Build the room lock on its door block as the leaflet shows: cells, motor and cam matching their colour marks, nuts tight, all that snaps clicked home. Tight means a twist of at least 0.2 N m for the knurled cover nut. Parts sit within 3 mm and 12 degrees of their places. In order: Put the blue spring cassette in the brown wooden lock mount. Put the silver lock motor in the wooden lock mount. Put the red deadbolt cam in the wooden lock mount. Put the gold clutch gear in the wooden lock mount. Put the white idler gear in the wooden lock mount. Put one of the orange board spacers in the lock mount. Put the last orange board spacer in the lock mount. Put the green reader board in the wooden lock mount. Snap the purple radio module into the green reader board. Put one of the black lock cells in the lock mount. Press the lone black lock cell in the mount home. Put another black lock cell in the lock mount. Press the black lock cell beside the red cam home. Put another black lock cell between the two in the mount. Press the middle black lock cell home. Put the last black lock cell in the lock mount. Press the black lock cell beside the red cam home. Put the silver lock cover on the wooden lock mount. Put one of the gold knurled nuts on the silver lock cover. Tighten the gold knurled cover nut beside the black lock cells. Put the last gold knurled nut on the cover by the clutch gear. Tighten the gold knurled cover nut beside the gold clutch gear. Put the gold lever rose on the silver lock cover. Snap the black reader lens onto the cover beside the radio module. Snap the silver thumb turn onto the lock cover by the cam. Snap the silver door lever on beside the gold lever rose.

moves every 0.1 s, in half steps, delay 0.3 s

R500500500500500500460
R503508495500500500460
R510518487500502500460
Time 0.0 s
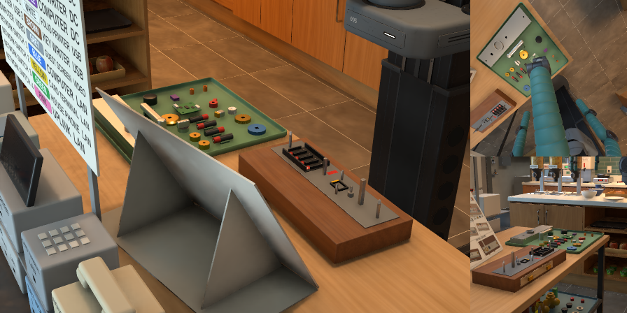C530 R484602650501600500450501587128e542525658

R521534478500504500460
R529550464500504500460
R534562455500506500460
R539570451500508500460
R544574447499508502468
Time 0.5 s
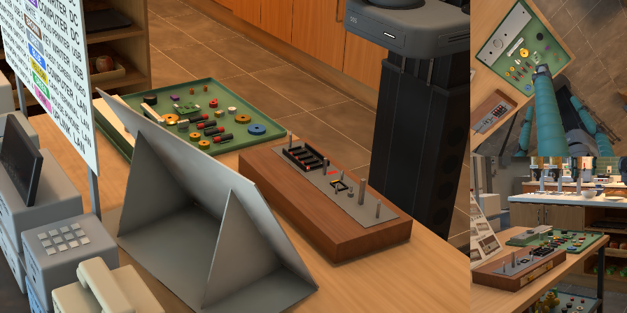C530 R487608647501600500452501588100e543524656

R544574447499510502500
R544574447500510500500
R541576448500510500500
R540576450499510502500
R542576451499510502500
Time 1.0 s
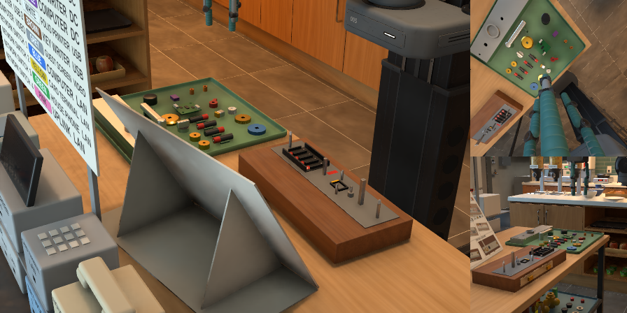C530 R498628633501600500459500591055e547524649

R541580452497510501500
R534584455497510501500
R530586459500510500500
R527586463500508500500
R523582470
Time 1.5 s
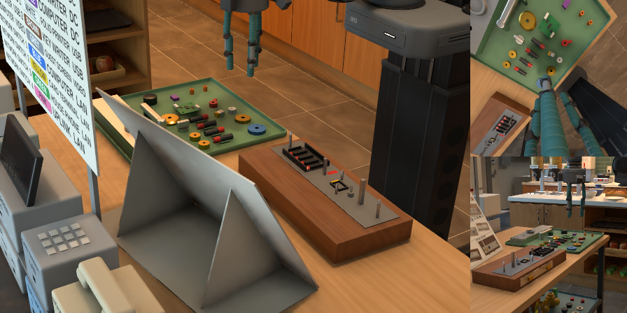C530 R510650619500600500469500595055e541527636

R516574482497502501500
R508556491
R502538497499500502500
R499522497
hold
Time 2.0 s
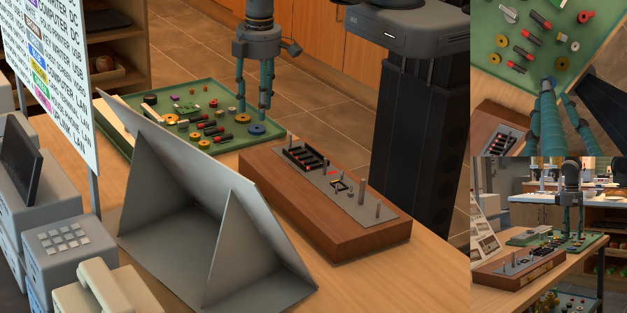C530 R517673612501600500474500597055e526539618

R498502499
hold
R500500500
hold
hold
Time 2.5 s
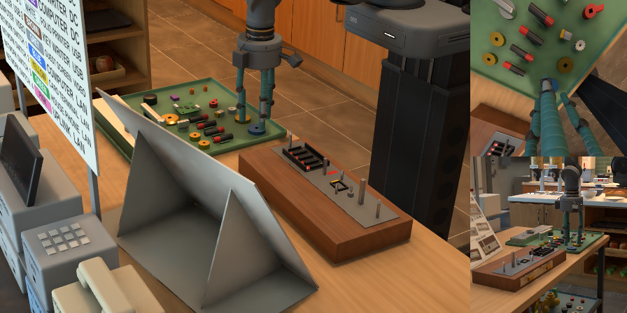C530 R517677612500600500474500597055e521544615

R500512504
R499522509500502500500
R500524507
R500522504
hold
R500504500
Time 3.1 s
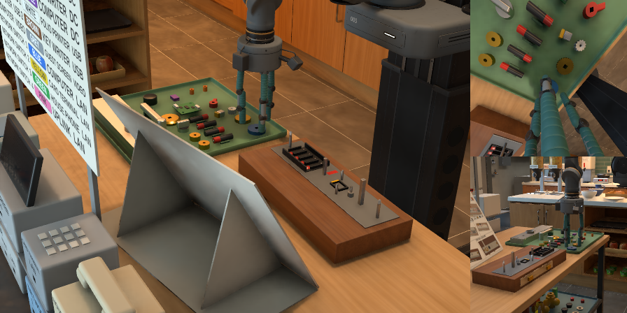C530 R517679612500600500475500597055e519546615

hold
hold
hold
R500500500500500500477
hold
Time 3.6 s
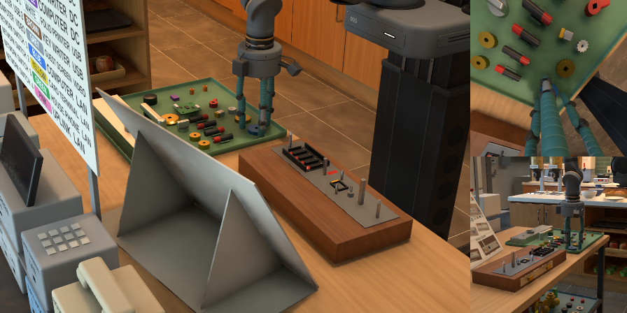C530 R517683613500600500475500597055e517549614

hold
hold
hold
hold
hold
hold
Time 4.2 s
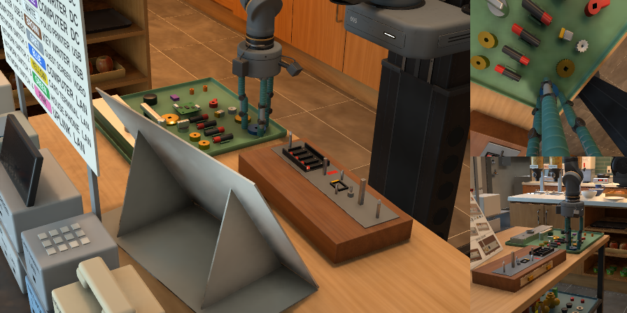C530 R517683613500600500475500597043e517549614

R500492500
R500476500
R500452500
R500430500
R505412491
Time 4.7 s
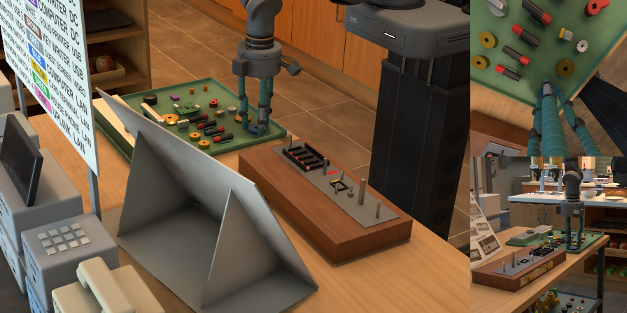C530 R517682613500600500475500597042e517549614

R511406478
R520412460
R529426438
R538448420501502498500
R542468408
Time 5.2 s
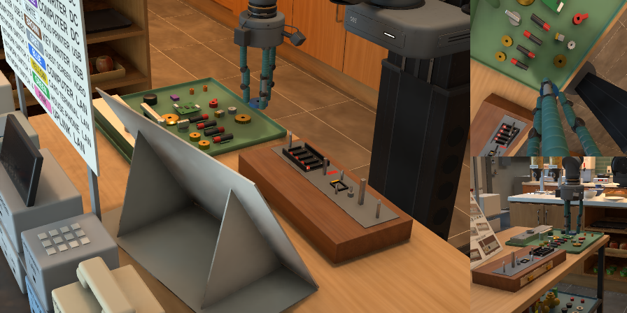C530 R518662611500600500475500597042e535532622

R545484401
R545494401
R544498402
R545500401497502501500
R545500403
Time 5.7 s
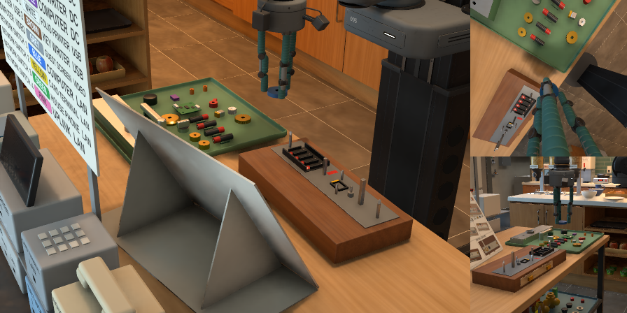C530 R528649589500600501476499597042e552528615

R545500403
R545500403
R546500402
R546500402
R545500403497502501500
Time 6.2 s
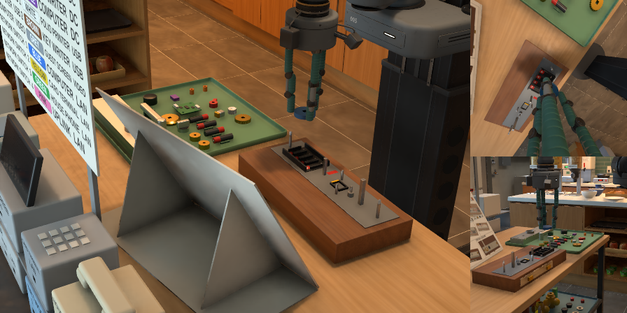C530 R540649562500600501477499597042e560532598

R542500404
R544504402
R542508409
R535512423
R527516441
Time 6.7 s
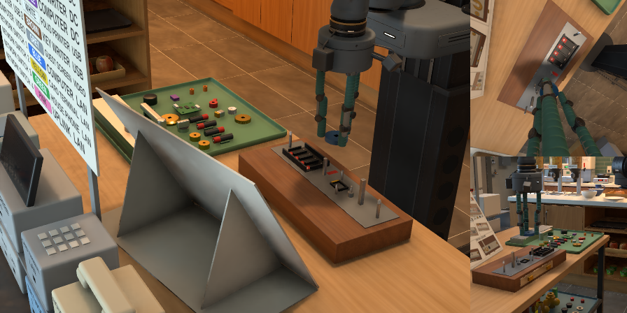C530 R553649536500600501478499598042e568541581

R515520464
R506516483
R501506494
hold
R500500500
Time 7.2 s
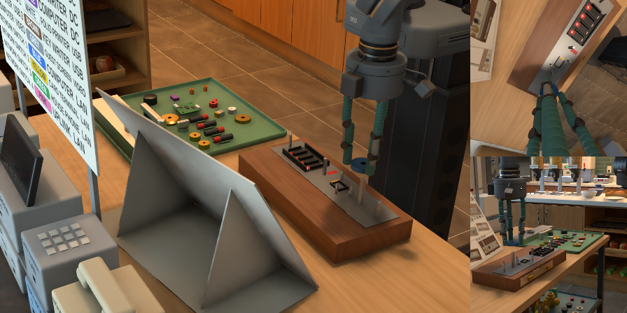C530 R562653517500600501478499598042e573552568

hold
hold
hold
R502510504500502500500
R503522507
R502524504
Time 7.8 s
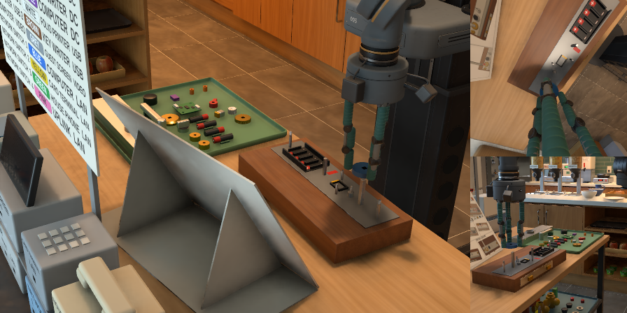C530 R562654516500600500478500598042e573553568

R501520503
R502514501
R500510500
R500506500
hold
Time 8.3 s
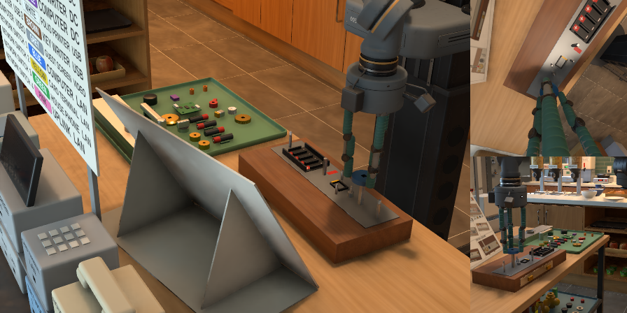C530 R562659517500600500479500598042e573554567

hold
R500512500
R500526500
R500536500
R500538500
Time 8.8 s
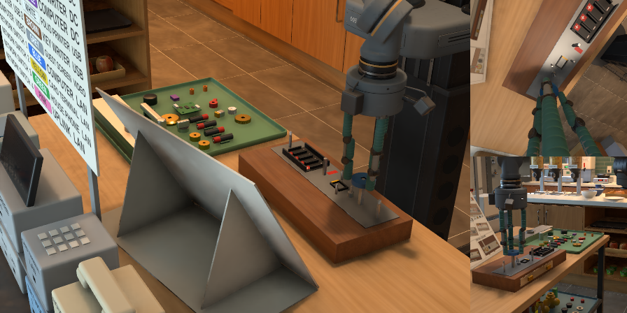C530 R562660517500600500479500598042e573554567

R500536500
R501528498
R500520500
R500512500
R500506500
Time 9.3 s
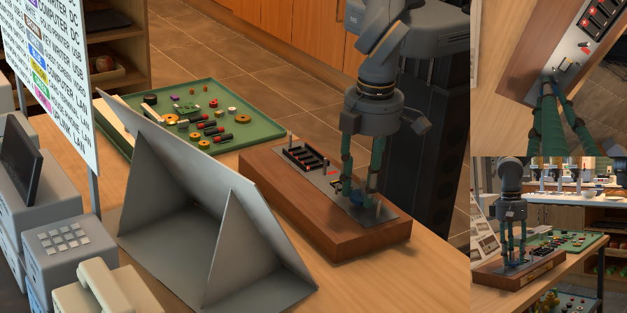C530 R562670518500600500479500598042e572559564

hold
hold
R500504500501500498510
R500504500500500500507
hold
hold
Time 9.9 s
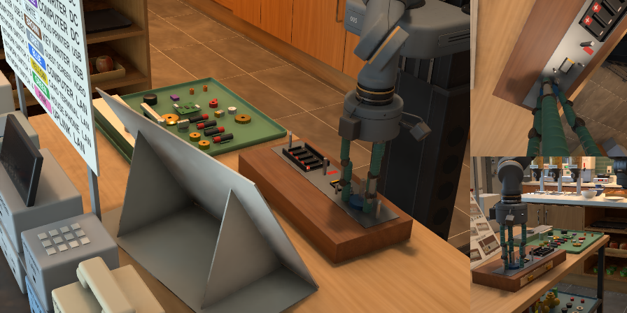C530 R562672518500600500479500598042e572561563

R500490500
R500474500
R500456500
R499438502
R492434514
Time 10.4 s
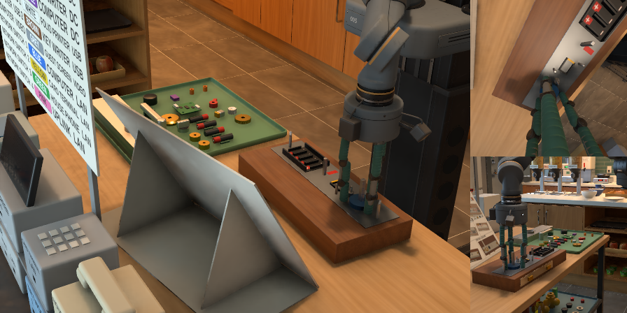C530 R562671517500600500479500598049e572561563

R479446534501494498500
R464460558501490498500
R454476579502486501500
R447486590502482501500
R448492592503478499500
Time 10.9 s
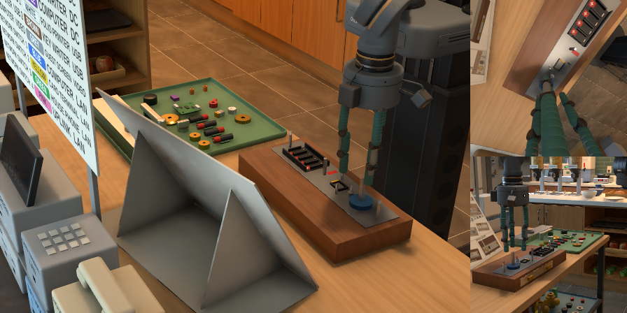C530 R560656521500600499477500597049e572551570

R444498595503476499500
R445500593503476499500
R444500595503476499500
R447500594503474499500
R448502592502474501500
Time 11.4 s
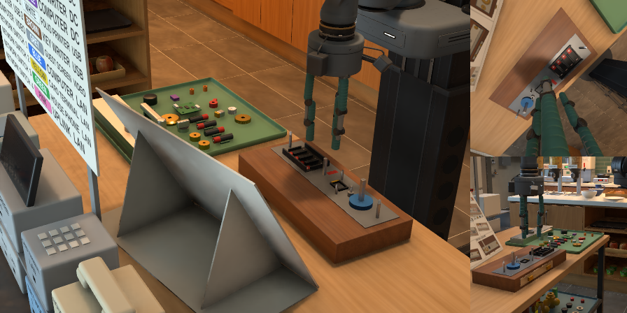C530 R546652544500600499460501592049e562539586

R445502593502474501500
R445500593503474499500
R445500593503472499500
R445500593502472501500
R448500592502474501500
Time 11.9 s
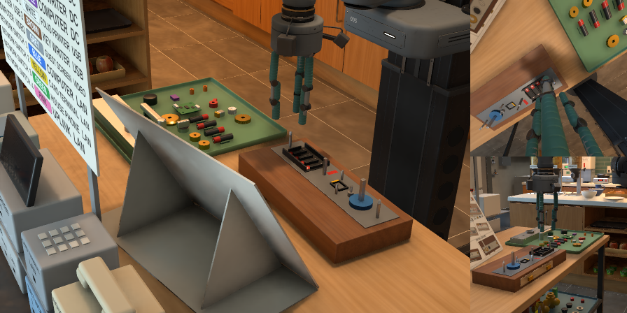C530 R531653570500600499438500579049e552533603

R448500592503474499500
R445500593503474499500
R444502595502474501500
R445504593502476501500
R449510591502478501500
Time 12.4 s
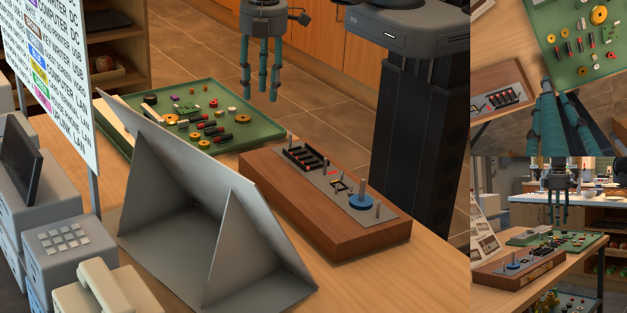C530 R516652596500600499420501560049e541530620

R448524588502478501500
R454544579502480501500
R459566566502482501500
R471576548502486501500
R483576527502492501500
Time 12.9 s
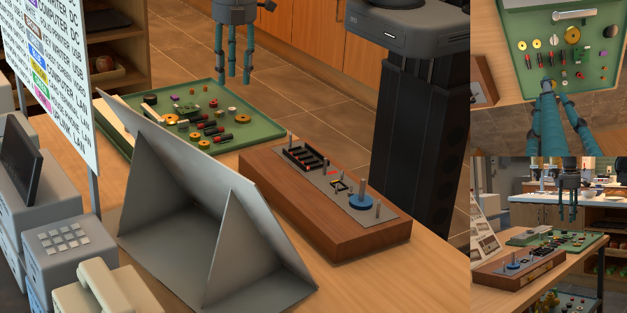C530 R501655621500600499408500540049e529532636

R494562510501496503500
R499544502
R500524500
R498510499500500500500
hold
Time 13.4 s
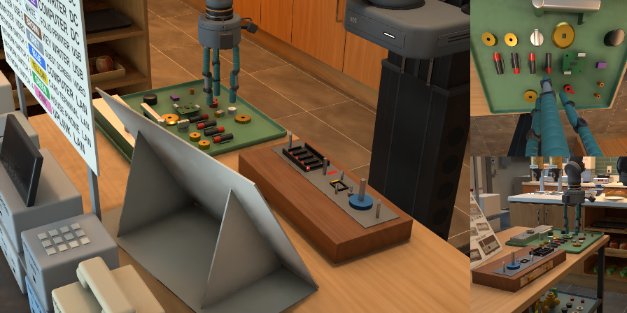C530 R494674633500600500404500529049e511544639

hold
hold
hold
R500500500500500500478
hold
hold
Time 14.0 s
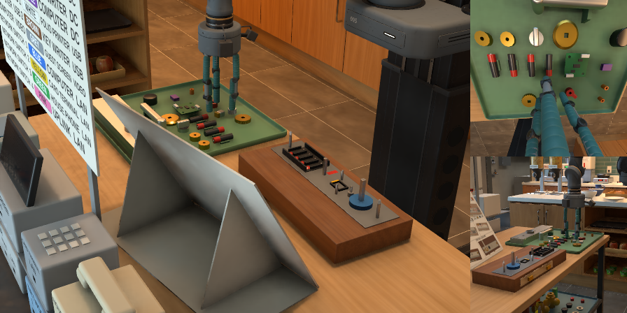C530 R494678633500600500404500529049e509547639

hold
hold
hold
R499504497
R499512494500502500500
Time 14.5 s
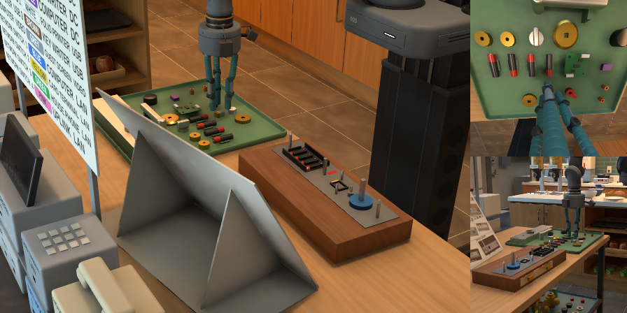C530 R494678633500600500404500529027e509547639

R497518493
R498520496
R500514500
R500508500
hold
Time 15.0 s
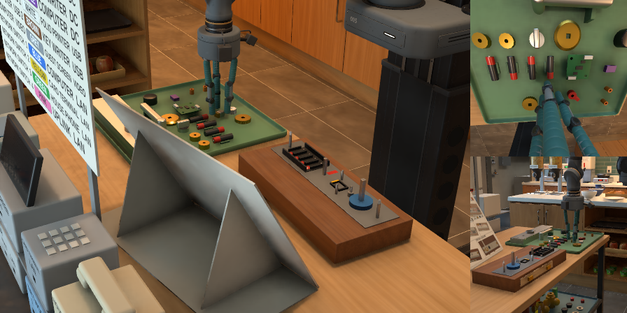C530 R493680632500600500405500530027e508549637

hold
hold
hold
R500500500500500500482
hold
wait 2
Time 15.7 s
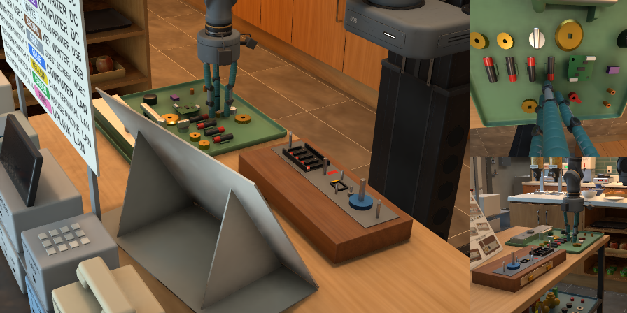C530 R493682632500600500405500530027e506551637

hold
hold
hold
hold
R500490500
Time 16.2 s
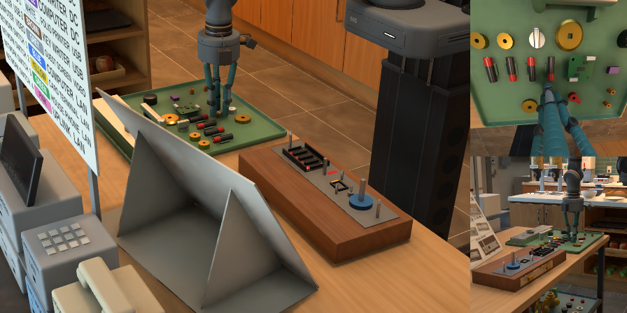C530 R493682632500600500405500530019e506551637

R500476500
R504454498500506500500
R507432493500516500500
R514420478500526500500
R527418460501534498500
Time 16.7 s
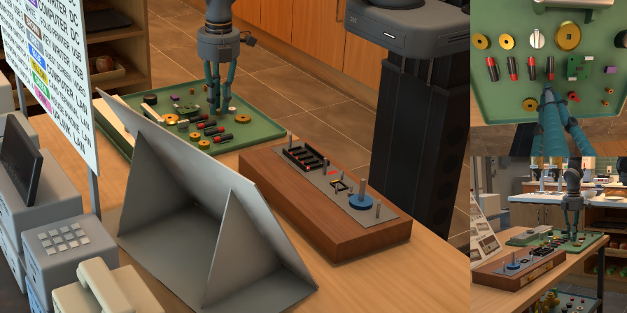C530 R493679632500600500405500530019e508548637

R537432440501540498500
R544450424500544500500
R552470415498548499500
R555486410499550497500
R555496410499552497500
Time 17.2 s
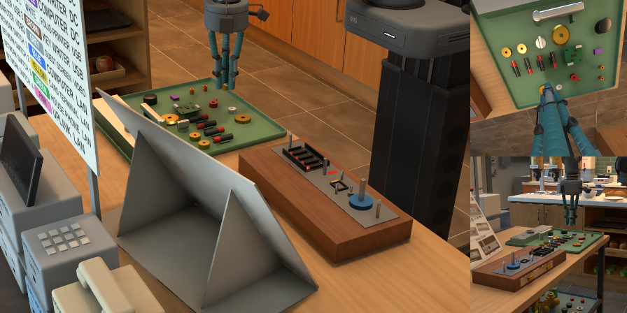C530 R499659623499600500416499554019e526534635

R554498409498554499500
R555500410497554501500
R556500408497556501500
R556500408498556499500
R553500410500554500500
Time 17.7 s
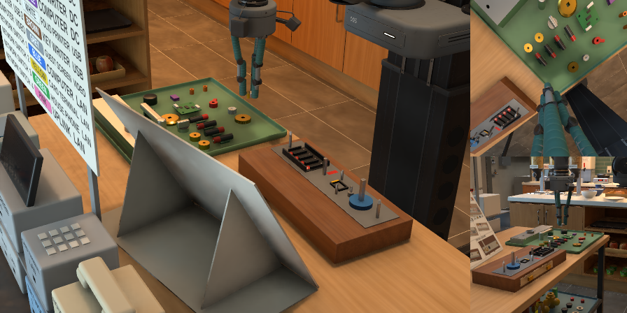C530 R514655599500600500451500587019e539531619

R553500410500554500500
R555500410498552499500
R556500408497550501500
R555500410497548501500
R555500410497544501500
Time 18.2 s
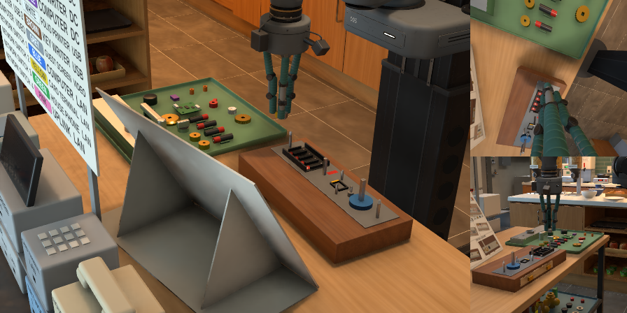C530 R529655574500600501502499600019e551534601

R554502409498540499500
R553510410498532499500
R552520415497522501500
R543532430497512501500
R528542454
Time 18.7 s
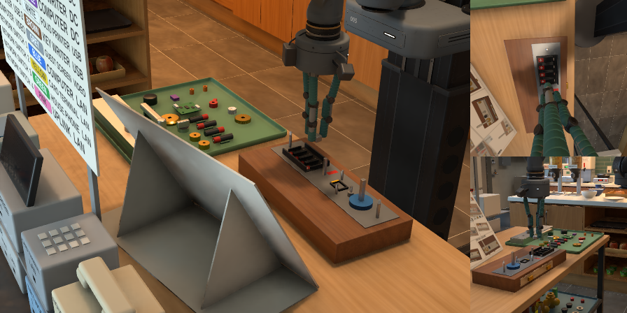C530 R545655549500600501544499590019e562539586

R512544477
R502538492
R498524499
R499510502
R499502502500502500500
